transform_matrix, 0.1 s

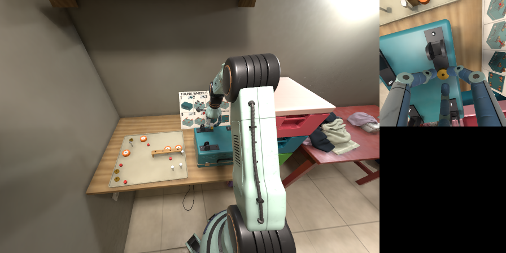R 426 -306 200, 0 0 -100, 27 -96 0, 29, tips 0 -22 145, 21 5 145, -17 17 146. Base. Camera 38 160 757, 58 -44 -69, -60 -80 0
matrix: 0.962 0.272 -0.002 0.426 0.272 -0.962 0.004 -0.306 -0.001 -0.004 -1.000 0.200; gripper: 0.029; thumb: 0.000 -0.022 0.145; index: 0.021 0.005 0.145; middle: -0.017 0.017 0.146
base: 0.000 0.000 0.000

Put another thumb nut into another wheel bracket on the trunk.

matrix: 0.915 0.404 -0.002 0.436 0.404 -0.915 0.004 -0.283 -0.001 -0.004 -1.000 0.229; gripper: 0.033; thumb: 0.000 -0.024 0.147; index: 0.022 0.011 0.146; middle: -0.020 0.014 0.147
